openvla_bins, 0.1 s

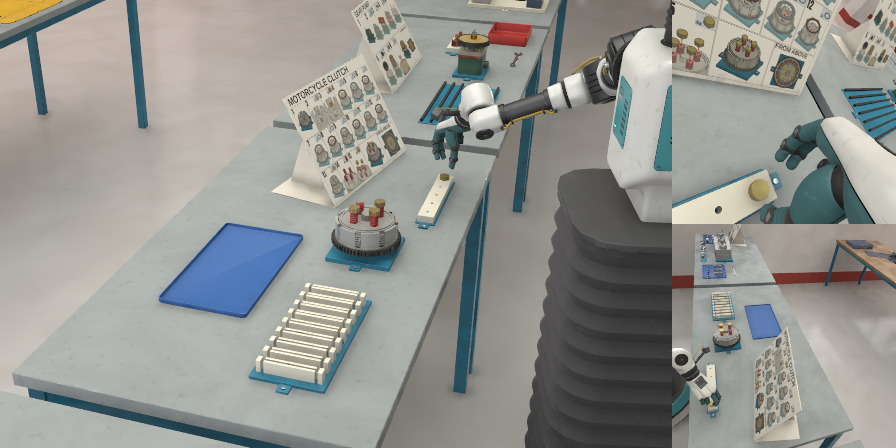R 287 -169 2413, -1 88 47, -39 -43 81, 45, tips 15 17 125, 24 77 125, 6 77 125, -10 41 66, -22 39 59. Base. Camera 1054, 1 -88 -47

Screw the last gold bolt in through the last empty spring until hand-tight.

128 132 131 128 129 128 115 128 130 128 128 126 128 127 126 128 128 128 128 128 128 128 128 128 128
